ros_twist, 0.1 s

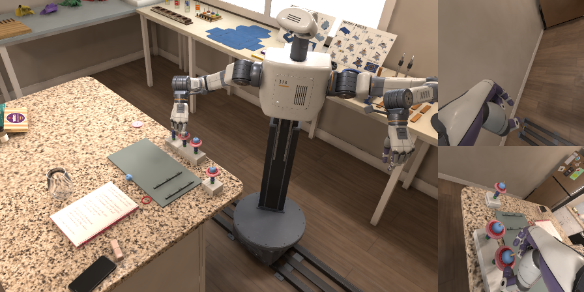R 272 -454 115, 1 -1 -100, 98 20 0, 29, tips 16 16 107, 16 77 108, 6 43 74, -9 40 65, -21 39 58. L 490 350 281, 0 0 -100, -97 -25 0, 14, tips 15 -26 125, 15 -67 125, 6 -43 74, -10 -40 66, -21 -39 60. Base. Camera 1521 -50 1072, -77 -15 -62, -21 98 3

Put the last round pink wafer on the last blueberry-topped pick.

right_twist: {linear: {x: -0.037, y: -0.078, z: 0.056}, angular: {x: 0.00, y: 0.00, z: 0.00}}
right_gripper: {position: 0.039}
right_thumb: {thumb_x: 0.000, thumb_y: 0.000, thumb_z: 0.000}
right_index: {index_x: 0.000, index_y: 0.000, index_z: 0.000}
right_middle: {middle_x: 0.000, middle_y: 0.000, middle_z: 0.000}
right_ring: {ring_x: 0.000, ring_y: 0.000, ring_z: 0.000}
right_little: {little_x: 0.000, little_y: 0.000, little_z: 0.000}
left_twist: {linear: {x: 0.000, y: 0.000, z: 0.000}, angular: {x: 0.00, y: 0.00, z: 0.00}}
left_gripper: {position: 0.014}
left_thumb: {thumb_x: 0.000, thumb_y: 0.000, thumb_z: 0.000}
left_index: {index_x: 0.000, index_y: 0.000, index_z: 0.000}
left_middle: {middle_x: 0.000, middle_y: 0.000, middle_z: 0.000}
left_ring: {ring_x: 0.000, ring_y: 0.000, ring_z: 0.000}
left_little: {little_x: 0.000, little_y: 0.000, little_z: 0.000}
cmd_vel: {linear: {x: 0.000, y: 0.000}, angular: {z: 0.00}}
